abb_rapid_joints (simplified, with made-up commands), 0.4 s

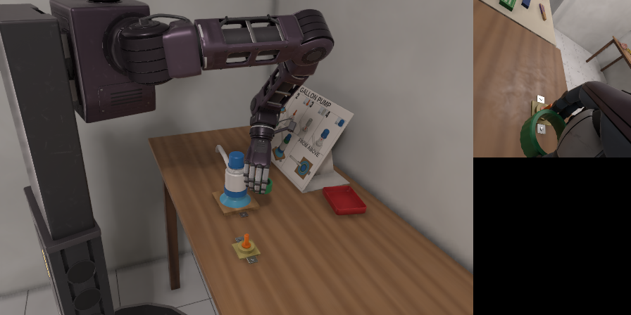R joints 98 21 -143 106 106 -72 -155, 349 -174 130, 0 0 -100, -69 -73 0, 49, tips 12 8 104, 18 70 106, 3 70 105, -11 64 102, -23 66 92. Torso joints 781. Base. Camera -197 -795 637, 53 71 -47, 81 -58 3
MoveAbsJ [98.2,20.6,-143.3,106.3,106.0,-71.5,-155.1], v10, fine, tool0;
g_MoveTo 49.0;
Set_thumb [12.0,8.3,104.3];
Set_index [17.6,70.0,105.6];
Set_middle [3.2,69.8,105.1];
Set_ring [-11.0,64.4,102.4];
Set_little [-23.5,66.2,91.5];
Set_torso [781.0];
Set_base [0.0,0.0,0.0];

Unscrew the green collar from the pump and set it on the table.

MoveAbsJ [80.0,24.7,-137.5,87.5,104.4,-69.8,-153.7], v300, fine, tool0;
g_MoveTo 34.3;
Set_thumb [13.2,21.4,103.3];
Set_index [17.8,61.5,104.5];
Set_middle [3.4,65.8,104.5];
Set_ring [-11.0,64.2,102.4];
Set_little [-23.4,66.0,91.5];
Set_torso [782.2];
Set_base [-0.1,0.0,0.0];
